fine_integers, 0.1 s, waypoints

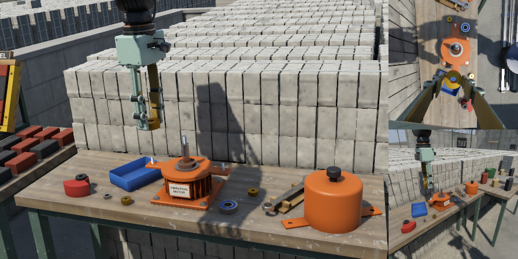R 1031 49 1020, 0 -1 -100, -99 17 0, 55. Camera -12 -505 1402, 87 35 -34, 35 -93 -7
103131,4941,101999,20188,-23940,70,5534

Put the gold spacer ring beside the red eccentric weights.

103796,11706,98032,20893,-23445,46,4616
